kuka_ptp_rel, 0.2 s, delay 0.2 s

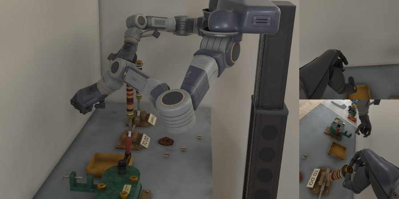R joints 55 82 -83 105 102 -67 -30, 427 -119 293, -1 0 -100, 24 97 0, 10, tips 17 29 106, 18 64 107, 7 44 67, -10 40 59, -21 40 53. L joints 62 68 -92 111 42 -56 82, 523 152 253, 14 -48 -86, -96 -28 0, 24, tips 16 -19 106, 17 -74 108, 7 -43 74, -10 -40 66, -21 -39 59. Torso joints 659. Base. Camera 130 1460 782, 13 -93 -34, -99 -14 1

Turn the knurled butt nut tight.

R: PTP_REL {A1 -1.25, A2 -1.63, A3 0.34, A4 6.57, A5 -17.54, A6 -5.45, A7 28.00}
R: GRIP(0.0)
L: PTP_REL {A1 0.04, A2 -0.13, A3 -0.14, A4 -0.03, A5 -0.18, A6 0.10, A7 0.01}
L: GRIP(24.4)
SET_torso({t1 1.0})
